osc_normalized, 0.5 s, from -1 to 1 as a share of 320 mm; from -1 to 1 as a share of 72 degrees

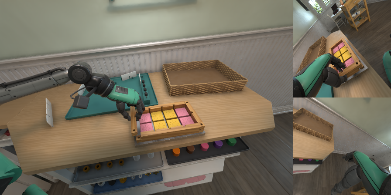R 444 -358 293, 0 0 -100, 100 0 0, 96, tips 15 -12 123, 21 106 124, 4 106 125, -13 107 122, -28 104 102. L 388 209 80, 2 -3 -100, -52 85 -3, 13, tips 15 -32 124, 24 -59 126, 6 -60 125, -10 -42 56, -22 -42 51. Base. Head 23 29. Camera 168 36 387, 70 35 -63, 39 -92 -8

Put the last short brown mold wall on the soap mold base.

[0.000, 0.000, 0.000, 0.000, 0.000, 0.000, -1.00, 0.000, 0.000, 0.000, 0.000, 0.000, 0.000, 0.000, 0.000, 0.000, 0.000, 0.000, 0.000, 0.000, 0.000, 0.000, 0.010, -0.022, -0.008, 0.005, -0.010, 0.000, 1.00, 0.000, 0.000, 0.000, 0.000, 0.000, 0.000, 0.000, 0.000, 0.000, 0.000, 0.000, 0.000, 0.000, 0.000, 0.000, 0.000, 0.000, 0.000, 0.000, 0.000]
